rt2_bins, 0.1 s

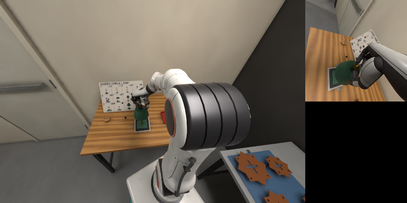R 527 -68 243, 1 -1 -100, 87 49 1, 18, tips 24 38 155, 25 94 157, 9 62 105, -14 57 94, -30 55 85. Camera 13 116 797, 64 -36 -68, -49 -87 0

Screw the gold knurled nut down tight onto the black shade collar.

0 128 129 128 128 128 160 222 128 128 128 128 128 128 128 128 128 128 128 128 128 128 128
